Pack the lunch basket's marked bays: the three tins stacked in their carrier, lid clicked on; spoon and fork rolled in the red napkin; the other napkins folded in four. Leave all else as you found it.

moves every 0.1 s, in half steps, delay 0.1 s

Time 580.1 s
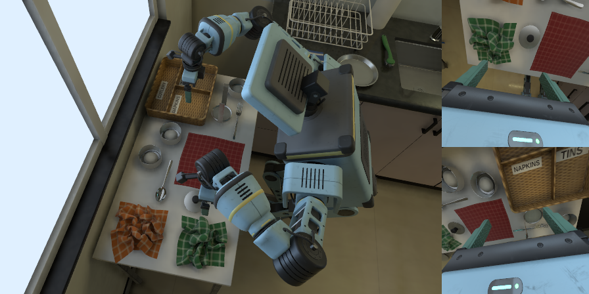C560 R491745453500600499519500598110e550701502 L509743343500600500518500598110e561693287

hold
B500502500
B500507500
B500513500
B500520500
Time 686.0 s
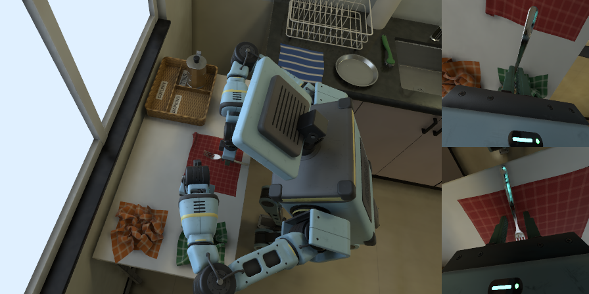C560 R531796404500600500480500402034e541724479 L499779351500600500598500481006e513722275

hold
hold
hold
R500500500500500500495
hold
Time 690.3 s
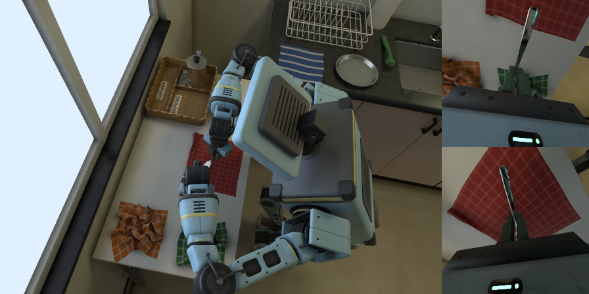C560 R517788403500600500578500438007e539725476 L499779351500600500598500481006e513722275

R487504498500466500500
R485504498500466500500
R485506498500466500500
R485508500501466502500
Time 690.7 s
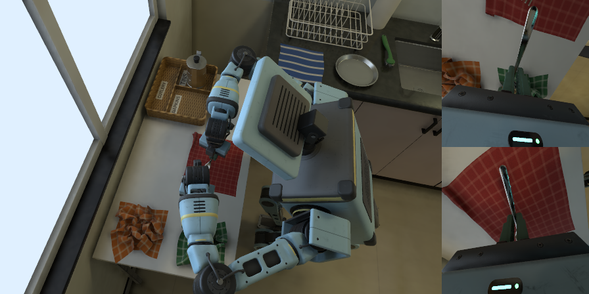C560 R514788402500600500591500460007e538727475 L499779351500600500598500481006e513722275

R487516500500468500500
R489524499500474500500
R494524500500486500500
R498520501
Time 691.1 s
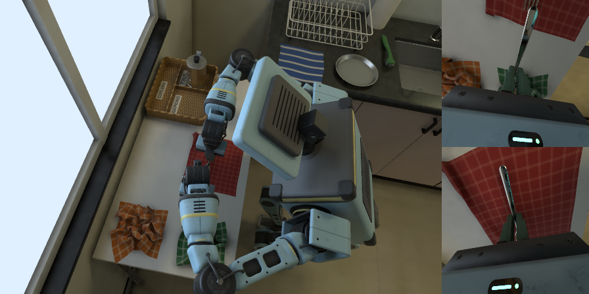C560 R511792402500600500598500480007e537730474 L499779351500600500598500481006e513722275

R500514500
hold
R500504500
R500506500
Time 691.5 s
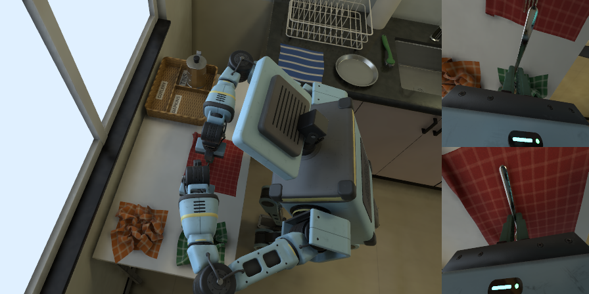C560 R511795402500600500598500480007e537731474 L499779351500600500598500481006e513722275

R500506500
hold
hold
R500500500
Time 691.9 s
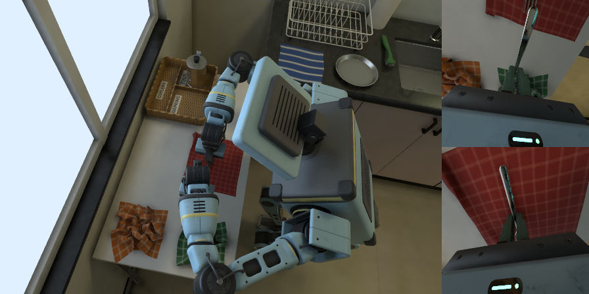C560 R511796402500600500598500480007e537731474 L499779351500600500598500481006e513722275

hold
hold
R500500500500500500513
hold
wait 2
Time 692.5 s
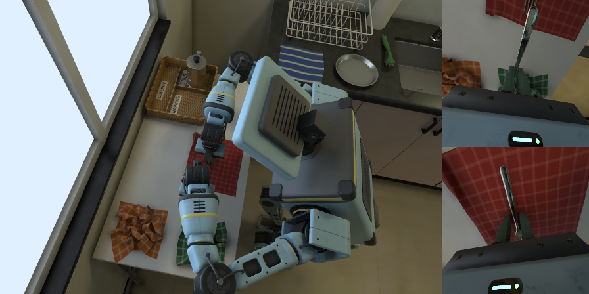C560 R511796402500600500598500480020e537731474 L499779351500600500598500481006e513722275

R500492500500500500504
R502478499
R499460504500500500506e506472505
R495446510
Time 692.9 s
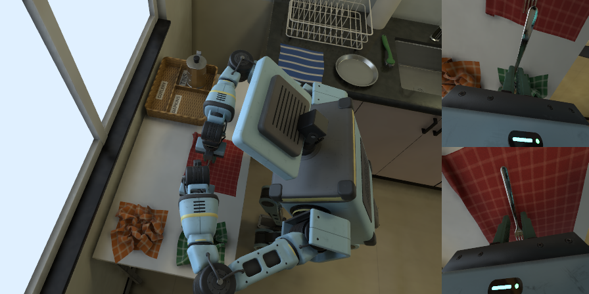C560 R511791402500600500598500480030e537728474 L499779351500600500598500481006e513722275

R487450525
R477468542
R470484555500500500504
R467490558
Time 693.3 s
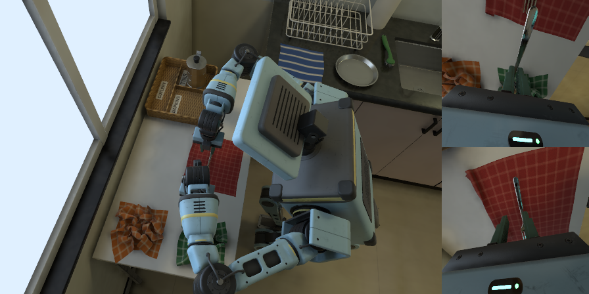C560 R507784411500600500598500480034e541725479 L499779351500600500598500481006e513722275

R467492558
R465492558
R467492558500500500504
R467492558
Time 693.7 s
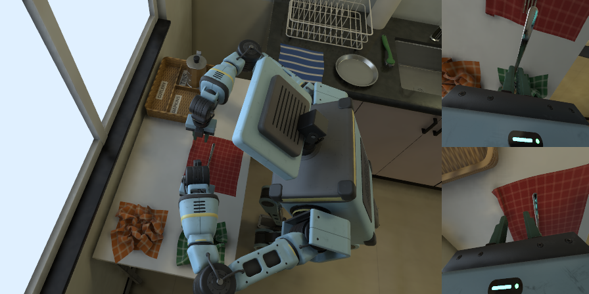C560 R500782423500600500598500480038e545726485 L499779351500600500598500481006e513722275

R467492558
R467492558e515494516
R472494552
R478494538
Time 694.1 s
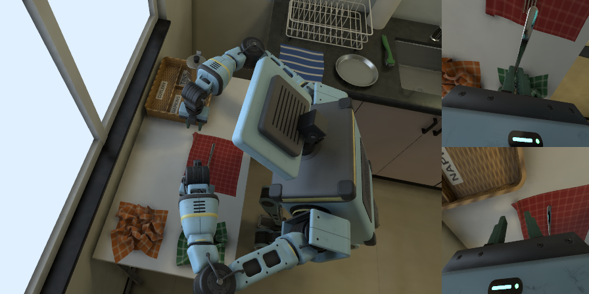C560 R493780435500600500598500480038e548726489 L499779351500600500598500481006e513722275

R486498523500500500503
hold
R499500502
hold
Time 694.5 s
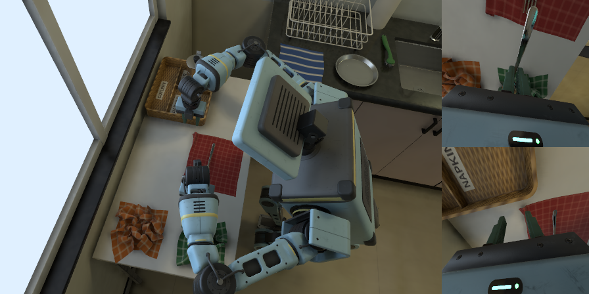C560 R491780438500600500598500480041e548726490 L499779351500600500598500481006e513722275

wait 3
L502500514
L506502527
L509504543
L512506553
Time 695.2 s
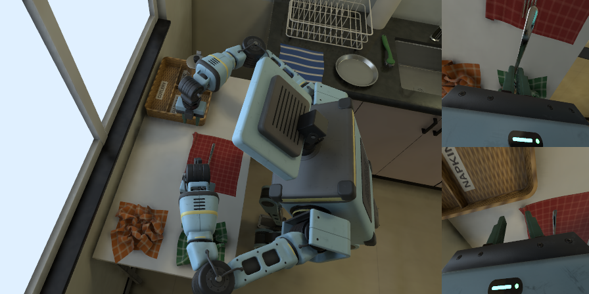C560 R491780438500600500598500480041e548726490 L500779355500600500598500481006e511722280

L513506557e482492553
L513506557e485490555
L513506557500498500500
L513506557
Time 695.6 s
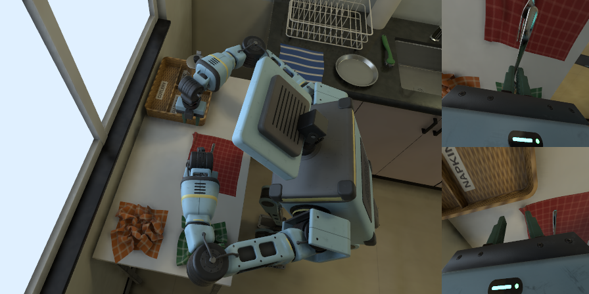C560 R491780438500600500598500480041e548726490 L503780367500600500598500481006e507721292

L513504557
L513506557
L513506557
L513506557e496496557
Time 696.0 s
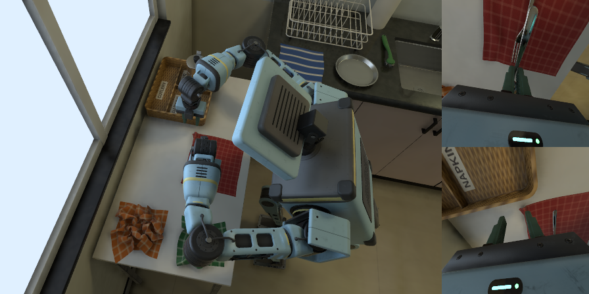C560 R491780438500600500598500480041e548726490 L506782380500600500598500481006e505722304

L513506557e499496559
L513506557e500500556
L513508557e502502556
L512510555
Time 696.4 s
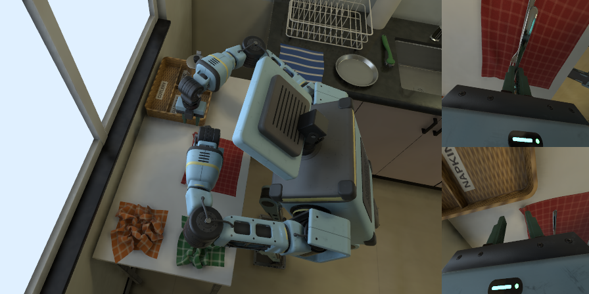C560 R491780438500600500598500480041e548726490 L508783392500600500598500481006e505721317

L511524545
L508538533
L503538518
L502528506
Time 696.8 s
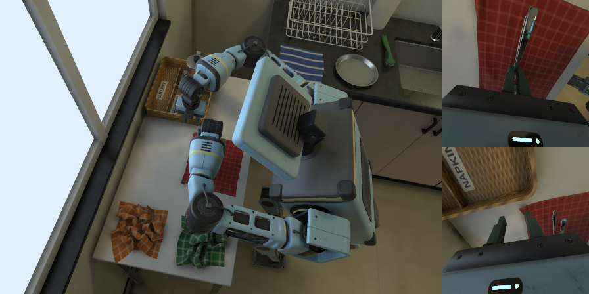C560 R491780438500600500598500480041e548726490 L510789401500600500598500481006e505725325

L500516500
L500508500
L500506500
L500506500
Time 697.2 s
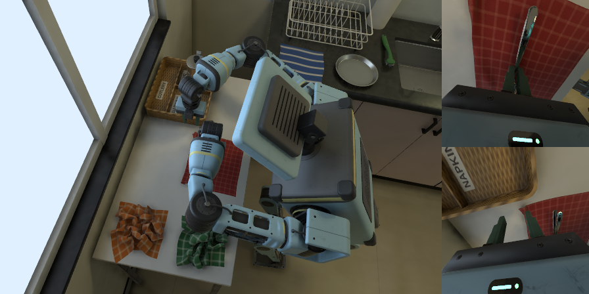C560 R491780438500600500598500480041e548726490 L510792401500600500598500481006e505727325

L500508500
hold
hold
hold
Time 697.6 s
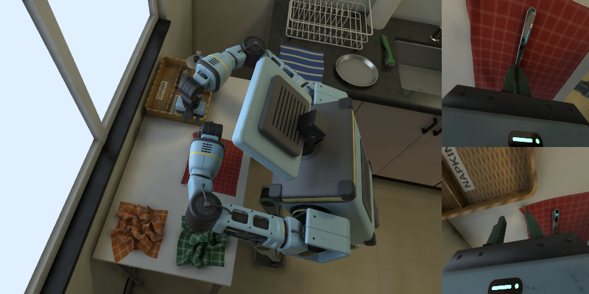C560 R491780438500600500598500480041e548726490 L510793401500600500598500481006e505727325

hold
L499502498500498500512
hold
L500500500500500500500
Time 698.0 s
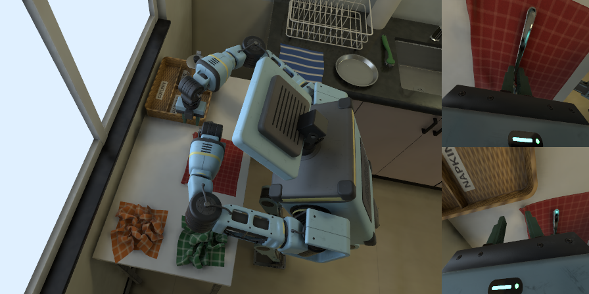C560 R491780438500600500598500480041e548726490 L510794401500600500598500482018e505727325

hold
L500500500500500500508
hold
hold
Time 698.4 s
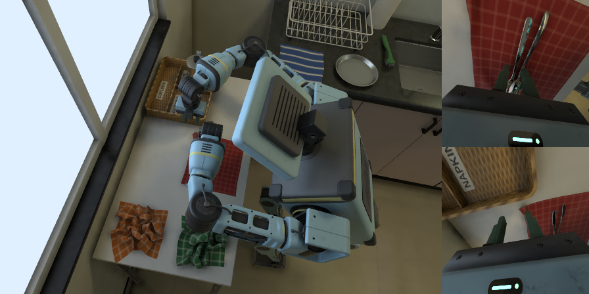C560 R491780438500600500598500480041e548726490 L510794401500600500598500482026e505727325

hold
L500494500
L500484500
L500476500500500500504
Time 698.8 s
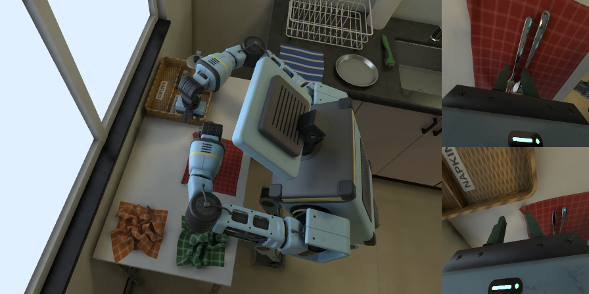C560 R491780438500600500598500480041e548726490 L510792401500600500598500482026e505727325

L500474500
L500480500
L500490500
hold
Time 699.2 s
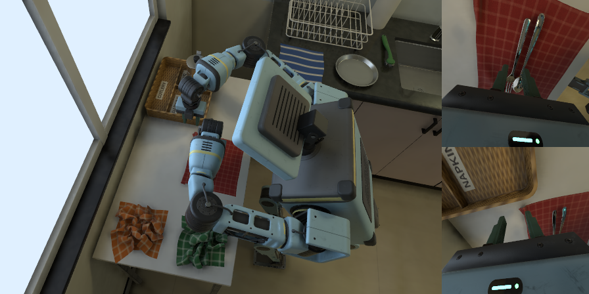C560 R491780438500600500598500480041e548726490 L510788401500600500598500482030e505725324

hold
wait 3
R503504497 L500486500
R506506492500500500497 L498472499500502500500e504480499
R509510489 L484468488
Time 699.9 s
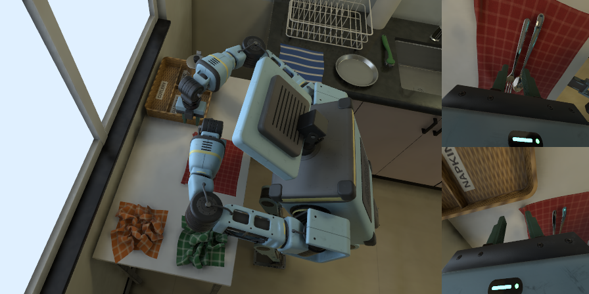C560 R491780438500600500598500480041e548726490 L510786401500600500598500482030e505723324

R511512486 L469474474
R512514484 L460488464
R512514484 L455500461
R509516489 L453506460
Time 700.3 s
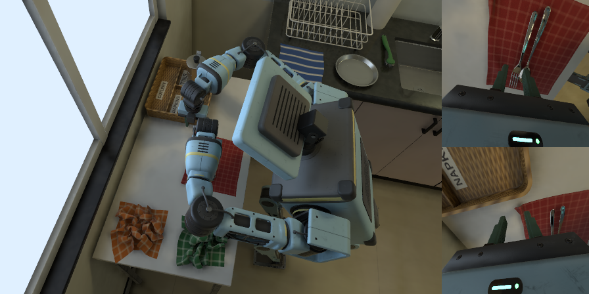C560 R494783435500600500598500480038e548727489 L504782395500600500598500481030e505722317

R508518491 L452506458
R505522494 L452506458e499500463
R501524498 L452506458
R500524500 L453508460
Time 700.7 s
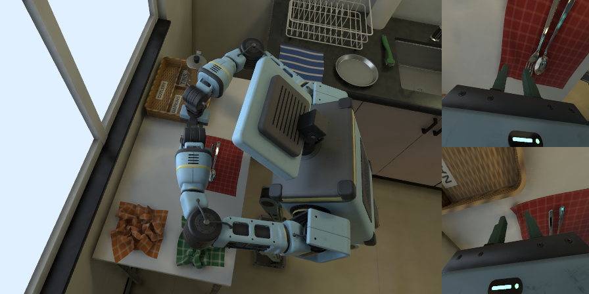C560 R495787433500600500598500480038e548729489 L493783386500600500598500481030e504723309

R500522500 L458516463500500500503
R500522500 L469532474
R500524500 L481548485
R500518500 L492546494
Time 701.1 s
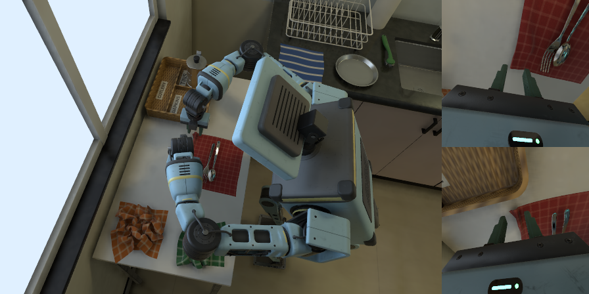C560 R495792433500600500598500480038e547732489 L485788379501600500598500481033e504728304

R500512500 L498532499
R500508500 L500518500
R500508500 L500512500
R500508500 L500510500
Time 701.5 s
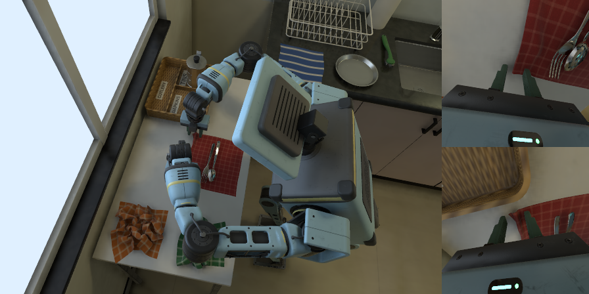C560 R495795433500600500598500480038e547733489 L485794379500600500598500481033e503731304

R500510500 L500510500
R500508500 L500508500
R500506500 L500504500e501494502
L500502500
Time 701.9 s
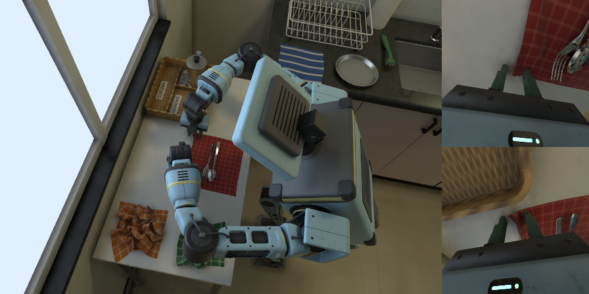C560 R495797433500600500598500480038e547734489 L485796379500600500598500481033e503731304

hold
hold
L500490500
L502474501
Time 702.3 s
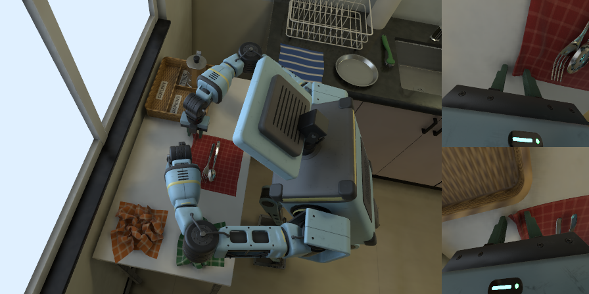C560 R495797433500600500598500480038e547734489 L485796379500600500598500481033e503730304

L504458501
L509452503500500500509
L525466507
L543482512500502500513
